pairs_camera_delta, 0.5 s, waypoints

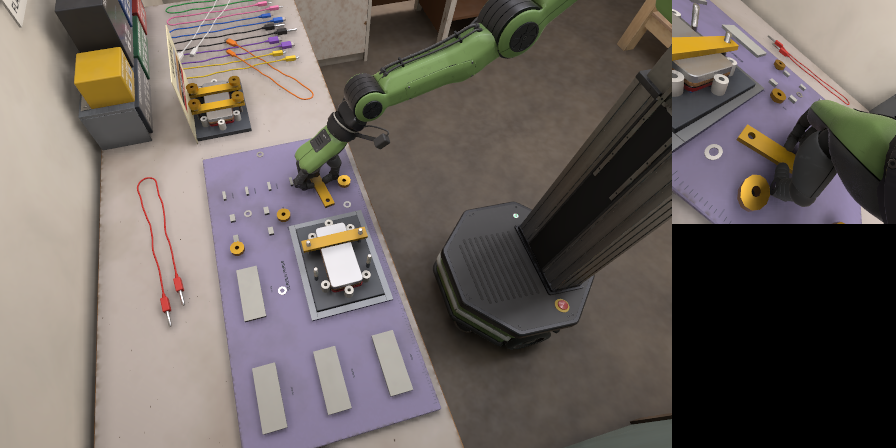R -41 -84 888, -3 53 85, -91 34 -24, 9, tips 17 29 107, 18 62 108, 7 44 68, -10 40 60. Base. Camera 728, 1 -51 -86

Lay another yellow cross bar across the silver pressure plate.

position x=-1 y=-19 z=-8 rotation rx=+0.0 ry=+0.6 rz=+0.8 grip=-9 thumb thumb_x=+0 thumb_y=+4 thumb_z=-3 index index_x=+1 index_y=-6 index_z=-3 middle middle_x=+0 middle_y=+0 middle_z=-4 ring ring_x=+0 ring_y=+1 ring_z=-3 | base forward=+0 left=+0 turn_left=+0.0
